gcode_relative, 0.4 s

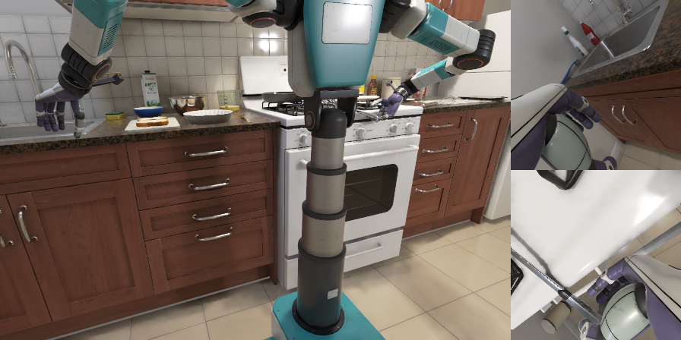R 284 -420 930, -4 100 -4, 19 -4 -98, 30, tips 15 25 122, 24 70 123, 6 70 123, -9 31 79, -18 32 70. L 150 700 968, 16 18 -97, -65 -72 -24, 50, tips 15 -15 122, 21 -80 123, 4 -80 123, -12 -81 119, -28 -82 106. Camera -664 469 1075, 89 -31 -32, -34 -94 -3

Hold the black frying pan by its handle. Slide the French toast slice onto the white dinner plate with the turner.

T1 G91 G1 X-1.0 Y-24.6 Z1.1 A0.0 B0.0 C-0.1 S30.2
T2 G91 G1 X4.3 Y-0.2 Z-0.1 A0.0 B0.0 C-0.1 S50.3
